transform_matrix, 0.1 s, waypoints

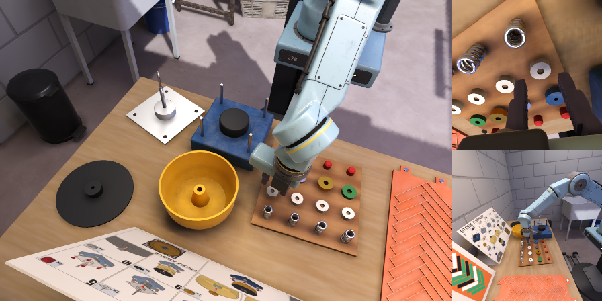R 688 51 52, -1 0 -100, -20 -98 0, 34. Base. Camera 1013 39 605, -54 -20 -82, -38 93 3
matrix: 0.979 -0.204 -0.007 0.688 -0.204 -0.979 -0.003 0.051 -0.006 0.004 -1.000 0.052; gripper: 0.034
base: 0.000 0.000 0.000

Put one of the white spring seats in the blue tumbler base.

matrix: 0.979 -0.204 -0.003 0.688 -0.204 -0.979 -0.003 0.052 -0.002 0.004 -1.000 0.046
